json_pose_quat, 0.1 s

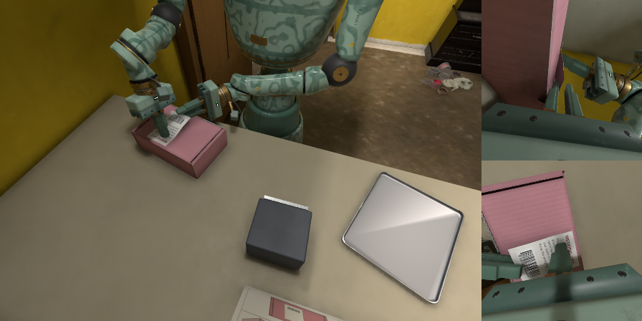R 535 -73 88, 17 20 -97, 99 0 17, 0. L 455 -80 90, 91 -41 -2, 1 -3 100, 13. Base. Camera 775 358 546, -48 -35 -81, -55 84 -3
{"right": {"position": [0.535, -0.073, 0.088], "rotation": [0.010, -0.697, -0.705, -0.131], "gripper": 0.000}, "left": {"position": [0.455, -0.080, 0.090], "rotation": [0.583, 0.604, 0.384, 0.385], "gripper": 0.013}, "base": [0.000, 0.000, 0.000]}

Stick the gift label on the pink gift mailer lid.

{"right": {"position": [0.536, -0.073, 0.084], "rotation": [0.009, -0.697, -0.705, -0.132]}, "left": {"position": [0.455, -0.080, 0.091]}}
